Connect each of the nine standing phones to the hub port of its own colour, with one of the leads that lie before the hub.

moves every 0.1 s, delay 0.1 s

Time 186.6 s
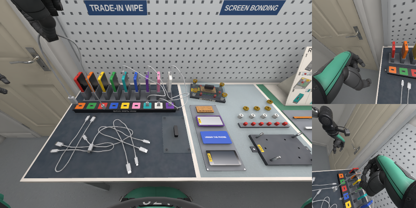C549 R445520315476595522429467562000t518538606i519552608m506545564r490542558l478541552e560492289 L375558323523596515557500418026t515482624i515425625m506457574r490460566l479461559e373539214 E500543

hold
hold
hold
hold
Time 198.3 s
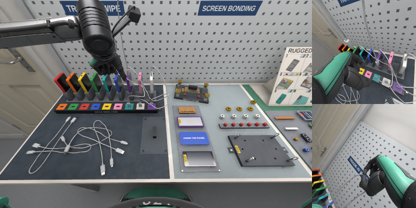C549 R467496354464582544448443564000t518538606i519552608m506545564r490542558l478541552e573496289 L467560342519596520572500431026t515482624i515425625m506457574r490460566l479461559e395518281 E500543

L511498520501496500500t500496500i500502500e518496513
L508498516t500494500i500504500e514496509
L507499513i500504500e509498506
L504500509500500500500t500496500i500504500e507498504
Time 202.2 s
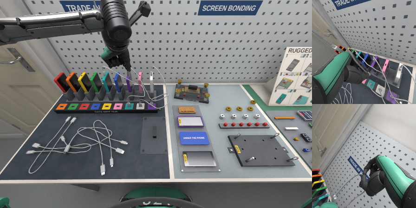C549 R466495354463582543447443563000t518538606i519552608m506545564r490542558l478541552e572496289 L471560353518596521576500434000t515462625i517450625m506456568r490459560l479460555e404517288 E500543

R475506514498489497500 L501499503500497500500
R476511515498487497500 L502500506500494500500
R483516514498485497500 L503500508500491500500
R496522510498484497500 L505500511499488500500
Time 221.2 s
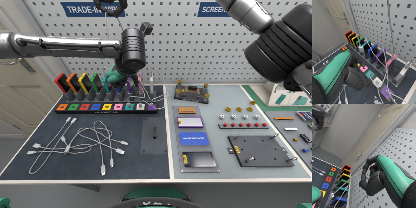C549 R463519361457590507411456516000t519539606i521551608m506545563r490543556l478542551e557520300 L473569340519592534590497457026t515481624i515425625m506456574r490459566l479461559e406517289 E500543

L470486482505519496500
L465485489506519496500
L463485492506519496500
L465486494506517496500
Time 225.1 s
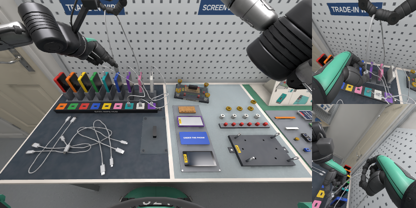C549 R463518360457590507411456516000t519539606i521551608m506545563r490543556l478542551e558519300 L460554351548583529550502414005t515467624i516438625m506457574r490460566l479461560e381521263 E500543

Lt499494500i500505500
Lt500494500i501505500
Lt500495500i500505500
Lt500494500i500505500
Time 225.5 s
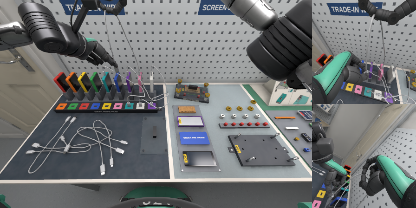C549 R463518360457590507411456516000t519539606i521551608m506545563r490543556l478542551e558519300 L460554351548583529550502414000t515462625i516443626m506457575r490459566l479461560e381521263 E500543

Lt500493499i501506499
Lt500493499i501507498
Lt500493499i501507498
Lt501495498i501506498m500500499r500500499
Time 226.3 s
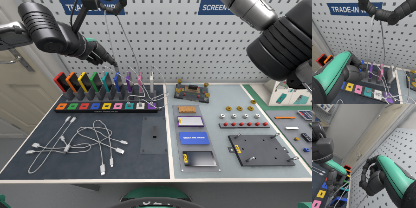C549 R463518360457590507411456516000t519539606i521551608m506545563r490543556l478542551e558519300 L460554351548583529550502414000t515459625i517447626m506456572r490460564l479461558e381521263 E500543

Lm500500497
Lt500491497m500500497r500499498
R503503498499501500500 L499503498500501500500t500490497i501507498r500499498l500499498
R508511494499503501500 L497507497499502500500m500500498
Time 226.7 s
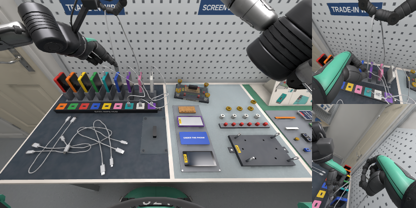C549 R463518360457590507411456516000t519539606i521551608m506545563r490543556l478542551e558519300 L460554351548583529550502413000t515460625i517448626m506456568r490459561l479460555e381521263 E500543

R512520490498504501500 L495513496498504499500
R514527486498505502500 L494516495497505499500t500490497i501508497r500499499
R514531484497505502500 L492519494497506499500m500499499
R514535483497505502500 L491519493497506499500i501509497r499499499l500500499
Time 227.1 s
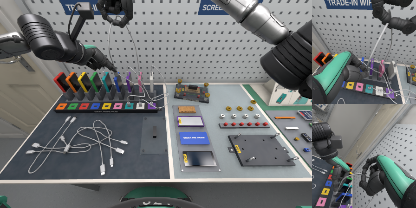C549 R467527356456589508413455522000t519539606i521551608m506545563r490543556l478542551e568524299 L458560349550583524545498411000t515459625i517447626m506456567r490458559l479459554e379524261 E500543

R514537483497505502500 L490520493497506499500i501510497m500500499
R514540482497505502500 L490520494498506499500t501490497m500500499r500500499
R514542482497505502500 L491521494497506499500r500500499
R512544483497505501500 L491520495497506499500i502510497m500500499
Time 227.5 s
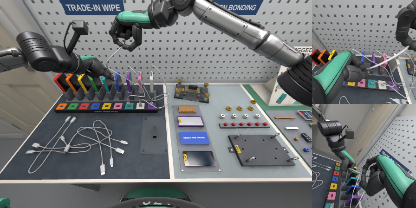C549 R473543349454588508417454531000t519539606i521551608m506545563r490543556l478542551e582532296 L454568347553583517537495407000t515459625i516447626m506456565r490458558l478459553e376527256 E500543

R511545485497505501500e522514488 L491520496497506499500r500500499l500499499
R509545487497505501500e519513488 L490520497497507498500i502511496m500500499
R508544489497505502500e515514489 L490521499496507498500t500489496r500499499
R505544491497504502500e511515491 L489521502496507499500m500499499r500499499l500500499
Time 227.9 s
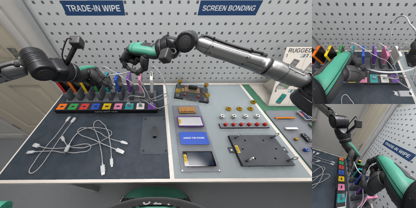C549 R477562343453588508420453539000t519539606i521551608m506545563r490543556l478542551e592539291 L450577345556583507528489405000t515458625i517447626m506456564r490458557l478458552e375530252 E500543

R502543493497504502500 L490521503496508499500t501488496i502512496
R499542496497504501500 L490521505496509499500i502513496m500500499r500500499
R497539498498504501500 L490520506496509498500m500500499
R496537500498504501500 L491520506496508498500
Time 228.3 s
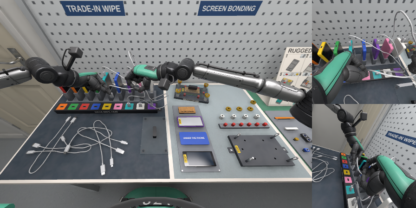C549 R478579341451587508424453545000t519539606i521551608m506545563r490543556l478542551e594546288 L446586346557582496517483403000t515459625i517448626m506455563r490457556l478458551e375531252 E500543

R498536500498504501500 L494521506497507499500
R502534502499504501500 L499521506498505500500t501486495i502513495
R507530503499503501500e501511496 L504520505498503500500
R509525503499502501500e503506496 L508516505t501485495i502514495
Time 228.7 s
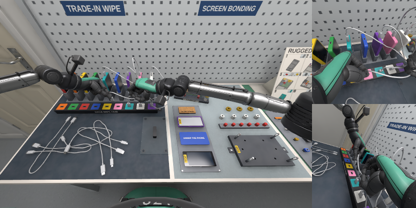C549 R478594341450586509427453550000t519539606i521551608m506545563r490543556l478542551e593553287 L444595348558581487508479403000t515459625i517450625m506455563r490457556l478458551e376533257 E500543

R510518503500502501500e503504496 L508513504t502483495i502513495
R508513502500502500500 L507509503t502485496i502511496
R505508501 L504506501t501489497i501508497
L502502500t501491497i500508497m500501502r500500501l501500501
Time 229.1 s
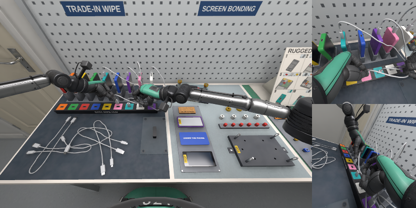C549 R481601342450586509429453552000t519539606i521551608m506545563r490543556l478542551e594555285 L448600350558580486507478403000t515458625i518448626m506455563r490457556l478458551e378534261 E500543

Li500508497m500501503r500501502l501501502
Lr500501502
Lm500500502r500501502l500501502
hold
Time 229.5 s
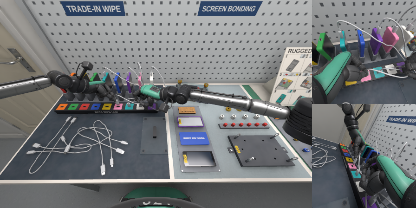C549 R481601342450586509429453552000t519539606i521551608m506545563r490543556l478542551e595556285 L448600350558580486507478403000t514457625i516448626m506456565r490458558l479459553e379535261 E500543

hold
R499499499
hold
hold
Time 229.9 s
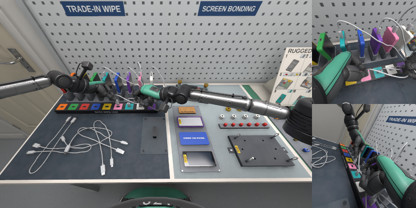C549 R481601342450586509429453552000t519539606i521551608m506545563r490543556l478542551e595556285 L448600350558580486507478403000t514457625i516448626m506456566r490459559l478460554e378535261 E500543

hold
hold
hold
hold
L500500500501500501500
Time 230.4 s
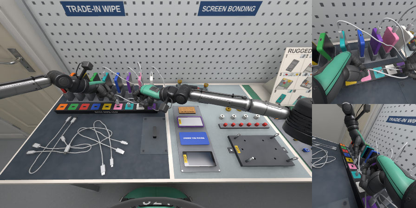C549 R481601342450586509429453552000t519539606i521551608m506545563r490543556l478542551e595556285 L448600350558580486507478403000t514457625i516448626m506456566r490459559l478460554e378535261 E500543

L500500500503501503500
L500501499504501505500
L500501499505500506500
L500503499504500504500e500496500
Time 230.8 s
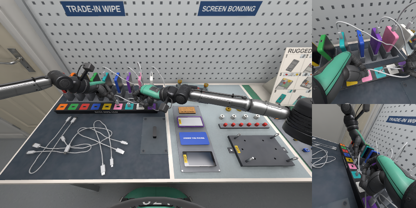C549 R481601342450586509429453552000t519539606i521551608m506545563r490543556l478542551e595556285 L447601350554584489507482402000t514457625i516448626m506456566r490459559l478460554e378534261 E500543

L500504500503500503500
L500505500
L500505500
L500503500
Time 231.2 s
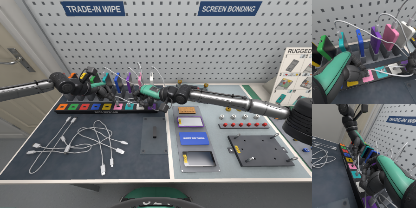C549 R481601342450586509429453552000t519539606i521551608m506545563r490543556l478542551e594556285 L447603350551586492508486401000t514457625i516448626m506456566r490459559l478460554e378533261 E500543

hold
L500501499
L500502499
L500503500
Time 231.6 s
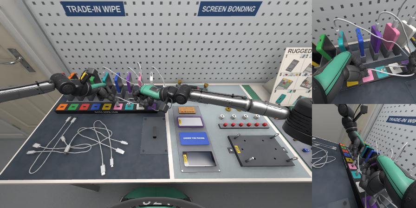C549 R481601342450586509429453552000t519539606i521551608m506545563r490543556l478542551e594556285 L447603350551586492508486401000t514457625i516448626m506456566r490459559l478460554e378534261 E500543

L500502500
L500502500
hold
Lt502491498i502510497
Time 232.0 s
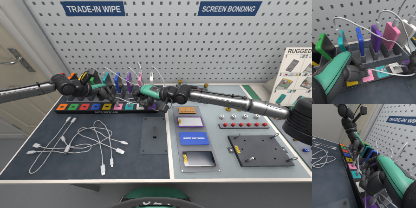C549 R481601342450586509429453552000t519539606i521551608m506545563r490543556l478542551e594556285 L447604350551586492508487401000t514457625i517448626m506456566r490459559l478460554e379534261 E500543

Lt502489497i502511496m500500499r500499499l501499499
Lt502487496i502513495
L501503499t502483494i502517493m500499498r500499498l500499498
L502506498t503481493i503519492m500499498
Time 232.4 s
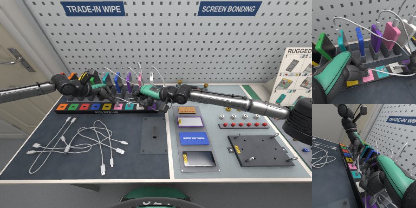C549 R481601342450586509429453552000t519539606i521551608m506545563r490543556l478542551e594556285 L447604350551586492508487401000t514457625i517447626m507456565r490458558l479459553e379534262 E500543

L502508498i500519492r499499498
L501510498m500500499
L500514499m500500499
L499516499r500500499l500500499
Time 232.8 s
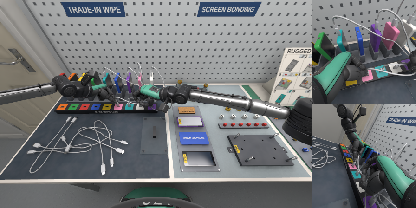C549 R481601342450586509429453552000t519539606i521551608m506545563r490543556l478542551e594556286 L448605350551586493508487401000t512455625i517448626m506455564r490457556l478459551e378535262 E500543

L499517499
L499516498
hold
hold
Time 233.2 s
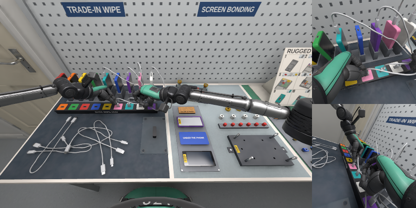C549 R481601342450586510429453552000t519539606i521551608m506545563r490543556l478542551e594556286 L447607350551586494508488401000t512456625i517449626m506455563r490457556l478459551e379535263 E500543

hold
hold
hold
hold
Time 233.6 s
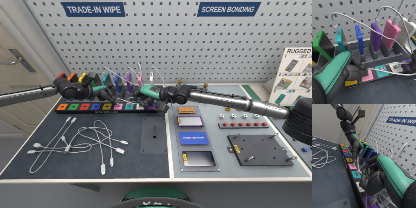C549 R481601342450586509429453552000t519539606i521551608m506545563r490543556l478542551e594556286 L447607350551586494508488401000t512456625i517449626m506455563r490457556l478459551e378535263 E500543

hold
hold
hold
hold
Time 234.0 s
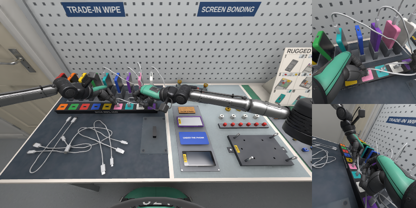C549 R481601342450586509429453552000t519539606i521551608m506545563r490543556l478542551e594556286 L447607350551586494508488401000t512456625i517449626m506455563r490457556l478459551e378535263 E500543

hold
hold
Ri499494497 L499512499t504483494i502517493
Rt499506497i499495497 L499508499t504486495i502515494
R500501502t499502498i499498498m500500502r500499501l500499501 L500503500t503487496i500514495
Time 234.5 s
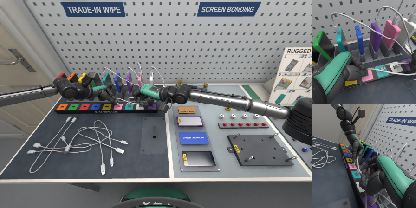C549 R481601342450586509429453552000t519539606i521551608m506545563r490543556l478542551e594556286 L447607350551586494508488401000t513456625i519448626m506455563r490457556l478459551e378535263 E500543

R500500501t499502499i499501499m500499507r500499504l501498505 L501500500t502488496i499513495
R502495499t499494500i498510500m500500508r500498505l501498505 L501500500t504494498i501507497m500500502r500501502l501500501
R505489496t499489501i498514500m500499508r500497506 L499500499t504496499i501504499m500501503r500501504l501501503
R509481494t499488501i498513500r500499506 L495497498t503505499i499495500m500503509r500502508l501502507
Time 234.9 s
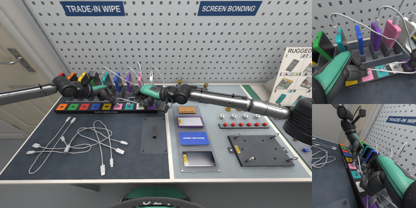C549 R481601342450586509429453552000t518538606i519555607m506544569r490542560l478540555e595555285 L447606349551586492508486401000t512457625i517449625m506455563r490457556l478459551e379535262 E500543

R511476492499500500500t500494500i499506500m500500502l500500502 L490493498t503500499i499499500m500501509r500501505l500502505
R512471489498503497500t500499499i500501500m500500501r500500502 L484487497t503506499i499494499
R511470485497506494500t500503499i500497500r500500501l501499503 L479483496t502500500i499497500m500499503r500500502l500500502
R509474484496510492500t500502499i500498499 L478474494t501505500i499493500
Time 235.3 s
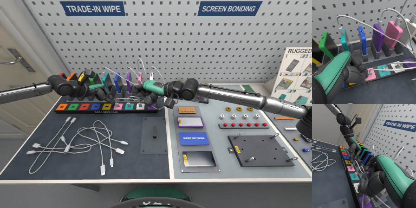C549 R486592339451587509429454554013t517528607i517567607m506544574r490540566l478540557e600552282 L444604349551586492508486401000t514461624i516448626m506457573r490459563l478461557e377534259 E500543

R507480485494512490500t501504499i501497499m500500497r500500497l501500499 L479466493t500502500i499497500r500500502l501500502
R506483487494513489500t500499500i500499500m500501500r501500500l500500501 L482458490t500507500i499492500r500500502
R505483487494513489500t500501500i500498500m500500499r500500499l500501500 L485454488500499501500t500511500i499489500
R505484487494514489500t500500501i500500501m500500502r500500502l500500501 L486455486500494503500t500516500i499484500r500501501
